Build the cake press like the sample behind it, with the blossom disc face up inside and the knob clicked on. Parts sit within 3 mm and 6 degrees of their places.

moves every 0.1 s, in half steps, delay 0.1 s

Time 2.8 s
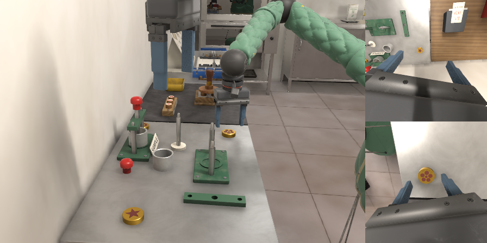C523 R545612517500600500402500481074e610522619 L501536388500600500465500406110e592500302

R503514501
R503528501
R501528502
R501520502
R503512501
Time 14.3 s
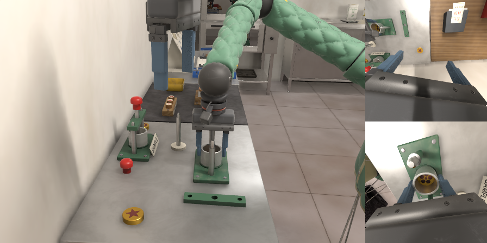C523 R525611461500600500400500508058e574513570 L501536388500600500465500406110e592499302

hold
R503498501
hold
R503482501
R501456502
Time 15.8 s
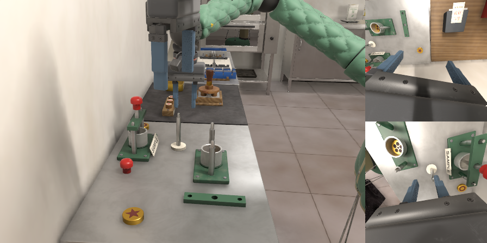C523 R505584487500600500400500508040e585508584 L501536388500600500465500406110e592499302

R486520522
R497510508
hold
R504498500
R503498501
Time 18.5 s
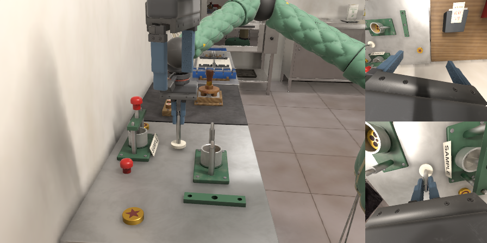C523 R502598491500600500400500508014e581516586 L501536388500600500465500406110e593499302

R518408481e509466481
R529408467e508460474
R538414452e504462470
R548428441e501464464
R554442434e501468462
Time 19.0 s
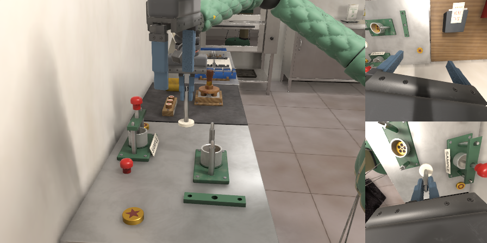C523 R509576482500600500400500508014e586505582 L501536388500600500465500406110e593499302

R558464430e493476459
R561484426e487482457
R556518435e480496461
R541548451e473512468
R523552474
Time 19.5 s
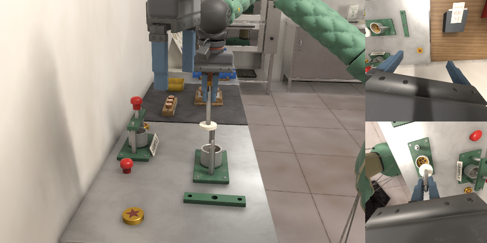C523 R523574464500600500400500508014e586497573 L501536388500600500465500406110e592499302

R511542491
R506524499
R504508500
hold
hold
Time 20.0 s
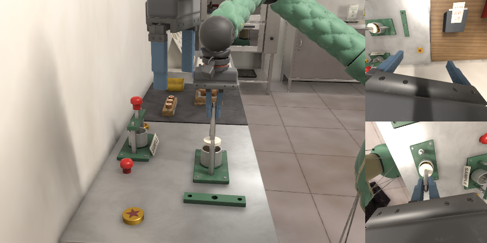C523 R525582461500600500400500508014e583500571 L501536388500600500465500406110e592499302

hold
hold
R501508502
R501516502
R501518502
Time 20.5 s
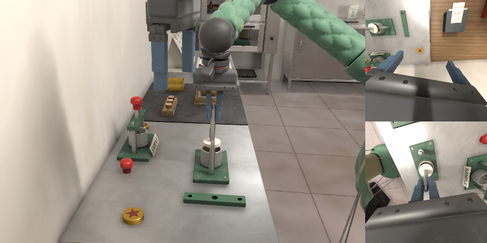C523 R525584461500600500400500508014e582501571 L501536388500600500465500406110e592499302

R503516501
R504520500
R503524501
R503526501e485514491
R503526501
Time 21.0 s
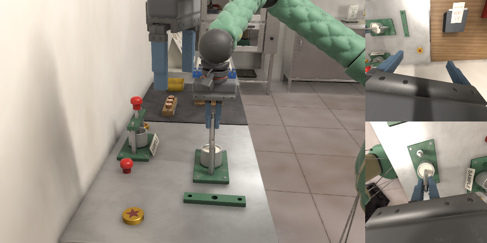C523 R525592461500600500400500508014e580504571 L501536388500600500465500406110e592499302

R503518501
R503508501
hold
R503498501
hold
hold
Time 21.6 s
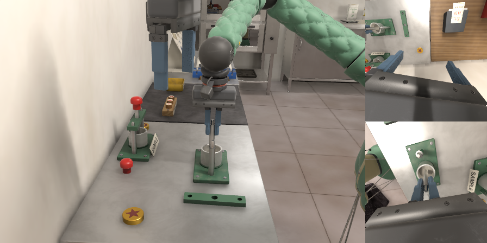C523 R525595461500600500400500508014e579505570 L501536388500600500465500406110e592499302

R503498501500500500518
hold
hold
hold
R503482501 L508510507
R503456501 L516536521500498500500
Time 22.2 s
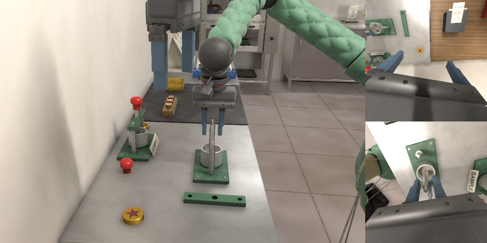C523 R525595461500600500400500508032e579505570 L501537388500600500465500406110e592499302

R504434505 L526562532500494500500
R507424510e519478503 L531580539500492500500
R515428528e528478518 L535590543500492500495
R529440555e538486544 L536592545500490500500
R540458579500500500504e547494564 L534590546501488502469
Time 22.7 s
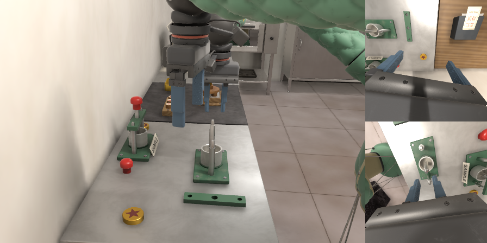C523 R527577465500600500400500508032e585499574 L508558397500600500471500404110e590502301

R546470591e551500574 L534594546500488500500
R546480593500500500540e552506577 L533594544500490500472
R546486591500500500540e555510574 L532594542500490500500
R547490590500500500540e557516573 L532596542503488501500
R547492590502500499537e559520572 L532594541503488501500
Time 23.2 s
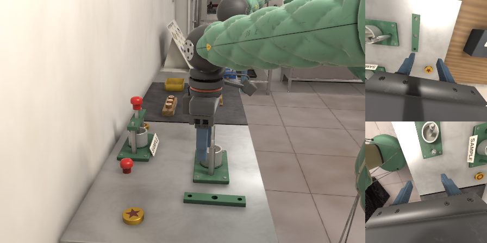C523 R539571490499600500400499508084e602497595 L516584410500600499481499402056e583501305

R547494595e563522572 L532594541500490500500
R546496593e564524570 L530590537500492500500
R546496593e568528568 L526580532500494500500
R543500586e565528561 L518560520500496500500
R535500568e550526548 L509536511
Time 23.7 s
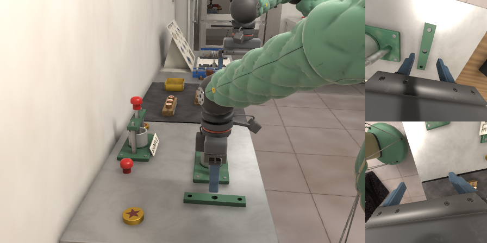C523 R551571515499600500400499508110e623503615 L524609419500600499489499401056e571498315

R526498548e533522534 L505518502
R516498526e517514519
R507498510 L502498499
R503498503
hold
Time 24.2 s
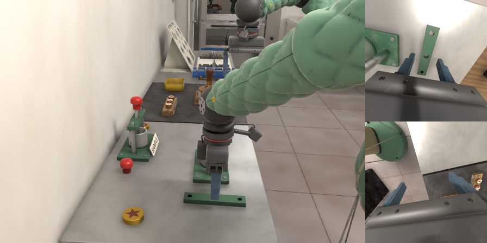C523 R555571524500600500400500508110e632507623 L524613420500600500490500401056e568499317

hold
hold
hold
L504494500
hold
hold
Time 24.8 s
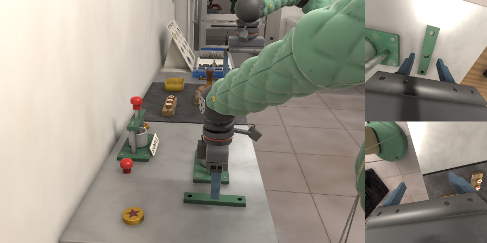C523 R555571524500600500400500508110e633507623 L524613420500600500490500401056e568499317

L503496501
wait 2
L503510501
L503526501
L501530502
L501522502
L502514499
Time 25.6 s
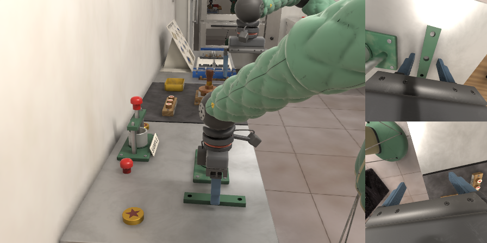C523 R555571524500600500400500508110e632507623 L524618420500600500490500401056e566500319

L504506498
L503500501
hold
hold
L503498501501500502460
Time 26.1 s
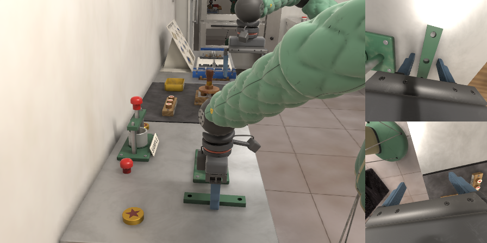C523 R555571524500600500400500508110e632506623 L524620420500600500490500401056e564500319

L503496501501500502460
L503496501500500500460
hold
hold
hold
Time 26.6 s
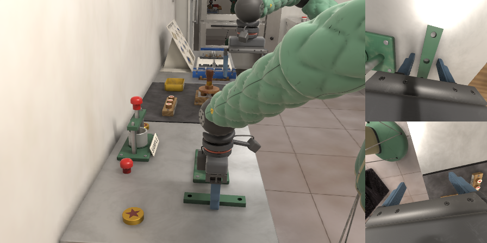C523 R555571524500600500400500508110e632507623 L524620420500600500490500401056e565500319

hold
L502496499500500500460
L502496499500500500490
L503496501500498500490
L503496501500500500490
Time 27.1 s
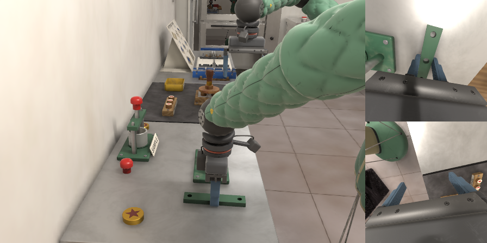C523 R555571524500600500400500508110e632507623 L524620420500600500490500401030e565501319

L503482501
L503464501500506500500
L503452503500514500500
L503450503500524500500
L502450505500530500500
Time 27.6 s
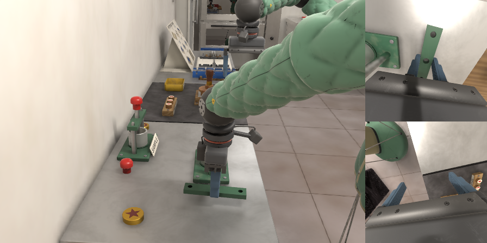C523 R555571524500600500400500508110e632507623 L524613420500600500482500402030e568500317

L502448510500534500500
L504446514498536501500
L503446516498536501500
L503448521500536500500
L502450523500536500500
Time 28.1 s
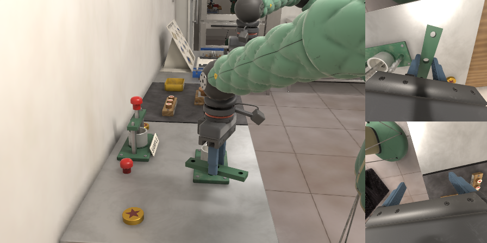C523 R555571524500600500400500508110e632507623 L524599424500600500451500413030e571500315

L503452527500534500500
L503454531500536500500
L503456536500536500500
L504458538500536500500
L505462540500536500500
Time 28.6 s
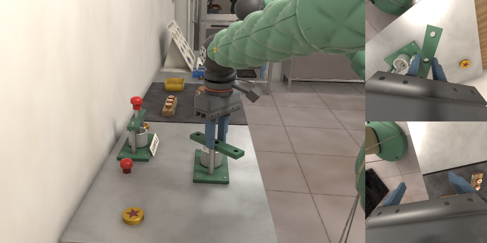C523 R555571524500600501400500508110e632507623 L525587432500600500425500434030e569497318

L504464542500534500500
L504468542500534500500
L505472546500536500500
L504474549503536501500
L503476551500536500500
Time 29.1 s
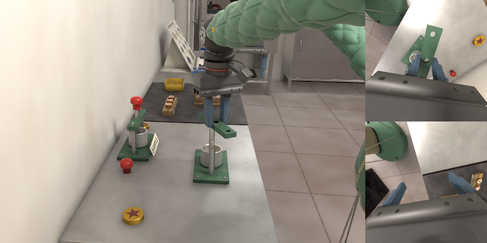C523 R555571524500600501400500508110e632506623 L525579444500600500407500464030e565492327

L503482551500534500500
L503488551500534500500
L504494549500534500500
L505500546500532500500
L504506533503524501500
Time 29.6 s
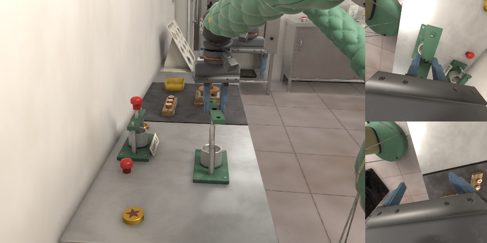C523 R555571524500600500400500508110e632506623 L525577457500600499400500496030e558489338

L502510519503518501500
L501508506500510500500
L503506501
hold
hold
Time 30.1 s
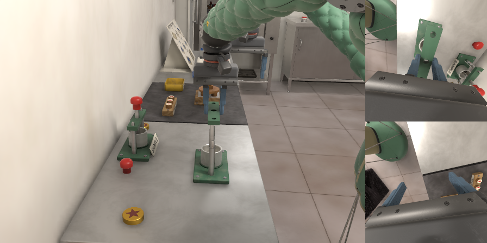C523 R555571524500600500400500508110e632506623 L525580461500600500400500508030e554490343

hold
L500508500
L500522500
L500526500
L502522499
L504520498e479516507
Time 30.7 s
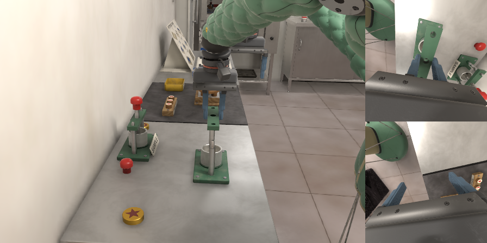C523 R555571524500600500400500508110e632506623 L525584461500600500400500508030e552491344

L504520498
L503520501
L503522501
L504522500e479518507
L503518501e475528503
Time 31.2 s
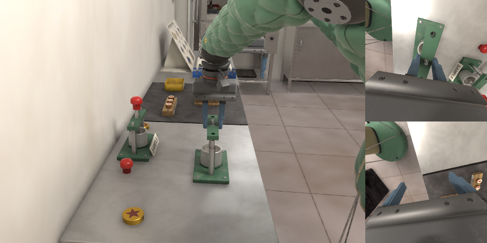C523 R555571524500600500400500508110e632506623 L525591461500600500400500508030e549494344

L502516499e472532502
L503518501e473530503
L503514501e480520505
L503508501
L503500501
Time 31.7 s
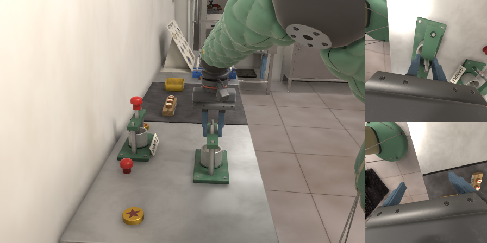C523 R555571524500600500400500508110e633507623 L525596461500600500400500508030e545499343

hold
hold
hold
L502498499500500500518
hold
hold
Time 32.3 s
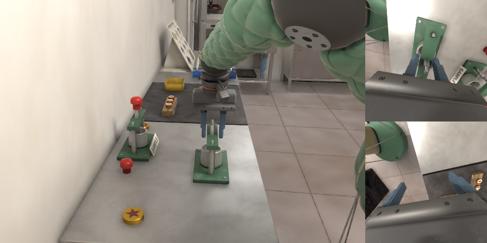C523 R555571524500600500400500508110e633507623 L525597461500600500400500508046e545499343

hold
L504484500
L504458500
L500432500
L496412500
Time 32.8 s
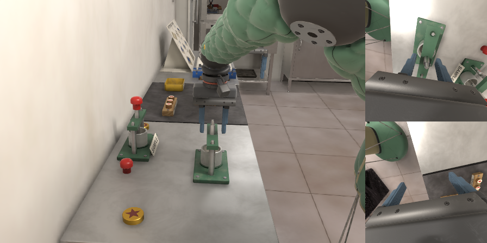C523 R555571524500600500400500508110e633506623 L525591461500600500400500508048e546498343

L477420497
L449446494
L424476493e477518508
L410504490
L407524489500500500507
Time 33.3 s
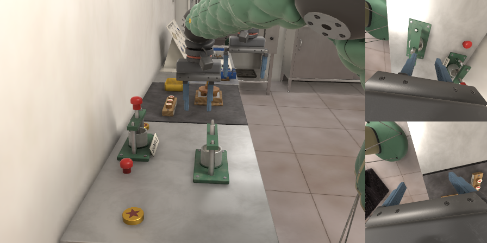C523 R555571524500600500400500508110e632506623 L512577459500600500400500508048e549496341

L412532489
L412538489499500503514
L416544490
L416548490501500502500
L417552491
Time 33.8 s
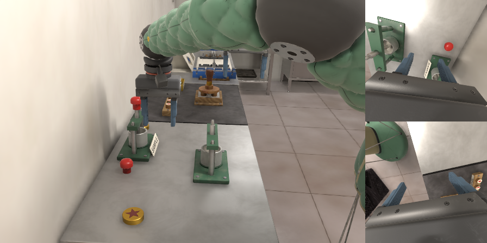C523 R555571524500600500400500508110e633506623 L487588456500600500400500508062e541503345

L423554491
L430556492e459542530
L445550494
L465540496
L484526498
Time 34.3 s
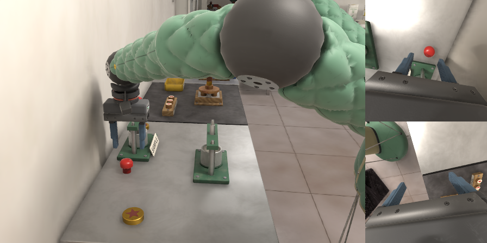C523 R555571524500600500400500508110e633506623 L467604454501600500400501507062e532513350

L496512502
hold
L503498501
hold
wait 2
L504518500
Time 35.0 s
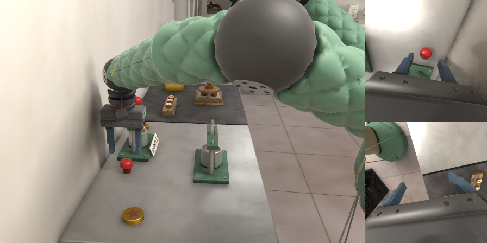C523 R555571524500600500400500508110e633506623 L466606454500600500400500508062e531514351

L504538500
L503542501
L501534502
L503528501
L504518500
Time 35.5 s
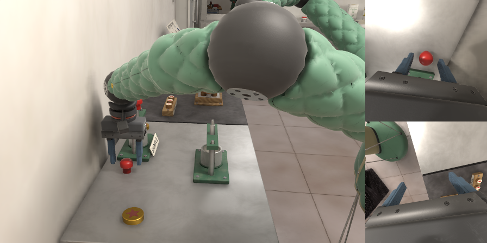C523 R555571524500600500400500508110e633506623 L466615454500600500400500508062e529517352

L503508501
L502502499
hold
hold
L503496501500500500460
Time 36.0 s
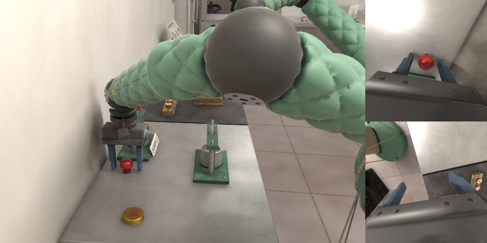C523 R555571524500600500400500508110e633506623 L466619454500600500400500507062e528518352

L503496501500500500460
L503496501500500500460
L503496501500500500460
L503498501500500500464
hold
L503494501
L509476500
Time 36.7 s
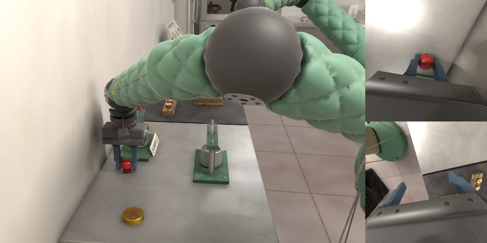C523 R555571524500600500400500508110e633506623 L466619454500600500400500508034e528518352

L519454503
L539434504
L559424509
L572422509
L577428511e520474491
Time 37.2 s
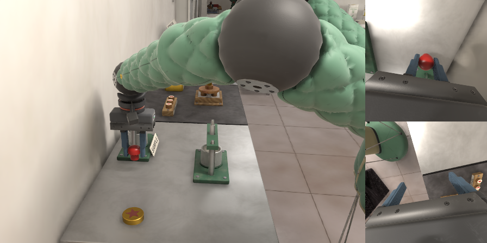C523 R555571524500600500400500508110e633506623 L474606455500600500400500507034e533512349

L579434510e520476491
L581436509e523474492
L586438510e524472494
L591440512e523472496
L589444512e521474497
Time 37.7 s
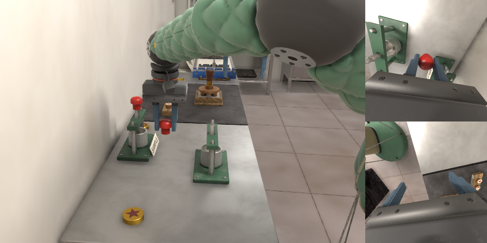C523 R555571524500600500400500508110e633506623 L498587458500600500400500507034e544501342

L591446512e522474499
L590450510e521474502
L586460510e519476503
L566478510e508486507
L547494507
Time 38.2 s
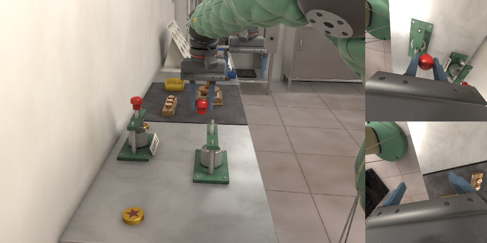C523 R555571524500600500400500508110e632506623 L519576460500600500400500507034e550495340

L524504505
L507502501
L502500499
hold
hold
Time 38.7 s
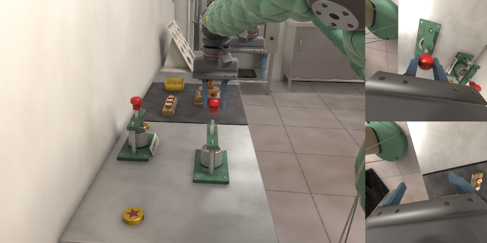C523 R555571524500600500400500508110e632506623 L525576461500600500400500507034e551494340

hold
L503510501
L502524499
L502524499
L502518499
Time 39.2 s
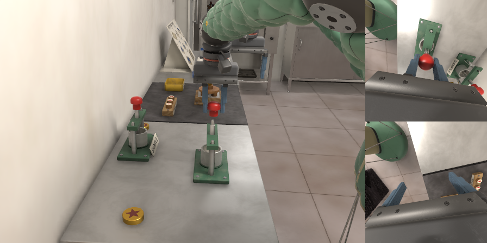C523 R555571524500600500400500508110e632506623 L525579461500600500400500508034e551495340

L503514501
L503512501
L503512501
L502516499
L502520499
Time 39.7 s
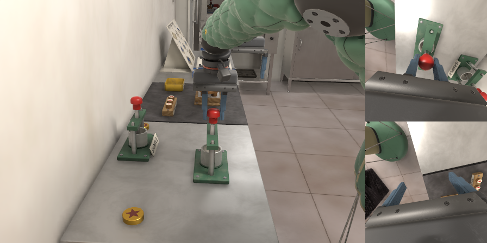C523 R555571524500600500400500508110e632506623 L525584461500600500400500507034e549496341

L503522501
L503528501
L503536501
L503536501
hold
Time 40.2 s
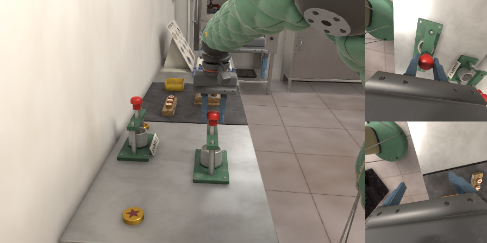C523 R556571524500600500400500508110e632506623 L525585461499600500400499507034e548496342

L504536500
hold
L504532500
L504516500
L504496500e492506506
L504484500e495502504
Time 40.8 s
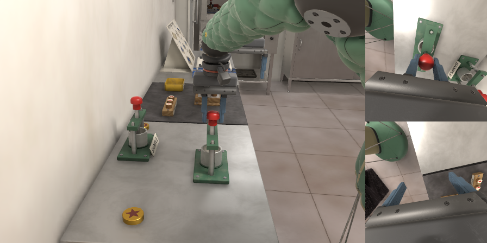C523 R555572524500600500400500508110e632507623 L525585461500600500400500507034e549496342

L504472500e499498503
L506472499
L506482499
L503490501
hold
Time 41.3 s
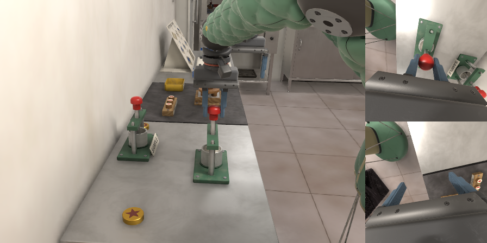C523 R555571524500600500400500508110e633506623 L525581461500600500400500508034e550496341

hold
hold
hold
L504508498
L504518498
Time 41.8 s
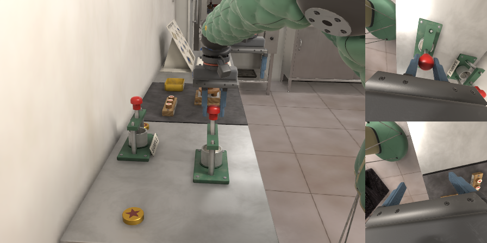C523 R555571524500600500400500508110e632506623 L525581461500600500400500508034e550495341

L503516501
L503508501
L503504501
L502500499500500500526
L502498499
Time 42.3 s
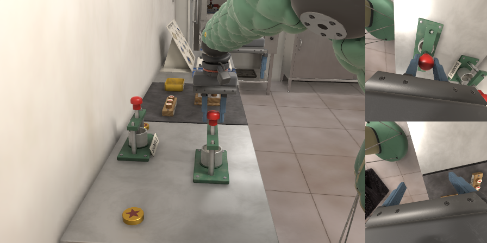C523 R555571524500600500400500508110e632506623 L525585461500600500400500507034e549496341

hold
L503498501
hold
hold
L503494501
L504474498
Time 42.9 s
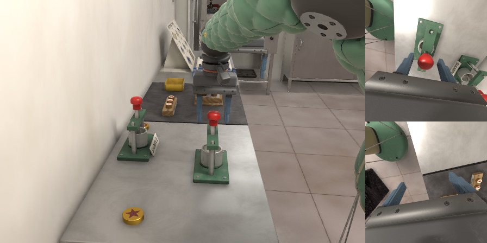C523 R555571524500600500400500508110e632506623 L525585461500600500400500507060e549496341

L503450492
L500430471
L498422448500500500540
L497432425498500501540e531526433
L496444408498500501540
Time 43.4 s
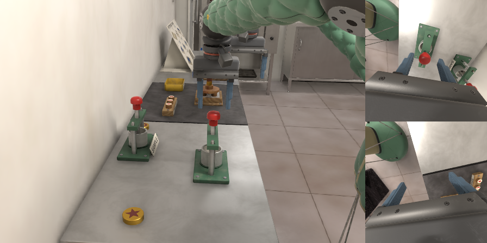C523 R555571524500600500400500508110e632506623 L525572455500600500400500507060e555495334

L494460404500500500529
L495468410
L497478431
L500486456
L503492481
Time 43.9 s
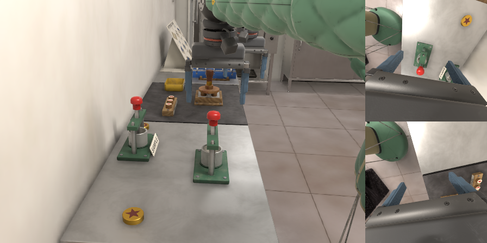C523 R555571524500600501400500508110e633507623 L523562431500600501400500508110e566507312

L503496497
hold
hold
hold
hold
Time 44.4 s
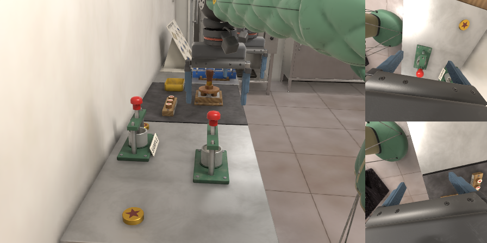C523 R555571524500600500400500508110e632507623 L523561429500600500400500508110e567509310

hold
hold
hold
hold
hold
